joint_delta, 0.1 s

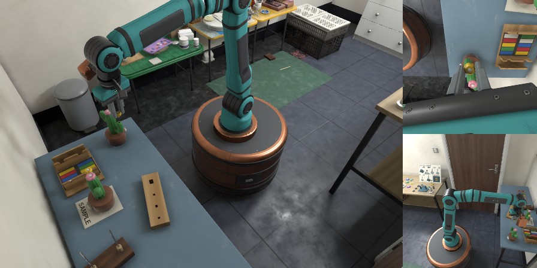R joints 11 7 91 -2 81 83, 718 -136 209, 2 -4 -100, 100 -6 2, 21. Base. Camera 1120 506 836, -56 -40 -72, -58 81 0

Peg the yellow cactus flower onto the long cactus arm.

R524497530493479678479 B500500500
